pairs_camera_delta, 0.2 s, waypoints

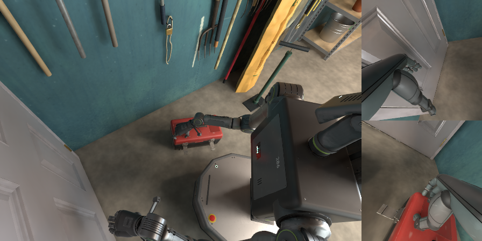R -2 131 1468, -9 51 85, -98 11 -17, 40, tips 18 15 141, 18 95 142, 7 52 88, -12 48 78, -25 46 71. L -220 437 844, -9 52 85, 98 20 -2, 114, tips 18 13 147, 25 -124 148, 5 -124 149, -15 -125 145, -33 -123 122. Camera 1509, 9 -52 -85

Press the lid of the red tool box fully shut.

R: position x=+1 y=-11 z=-20 rotation rx=-0.1 ry=-0.2 rz=+0.1 grip=+10 thumb thumb_x=-6 thumb_y=-6 thumb_z=+8 index index_x=+0 index_y=+7 index_z=+8 middle middle_x=+0 middle_y=+0 middle_z=+0 ring ring_x=+0 ring_y=+0 ring_z=+0 little little_x=+0 little_y=+0 little_z=+0 | L: position x=+0 y=+0 z=+0
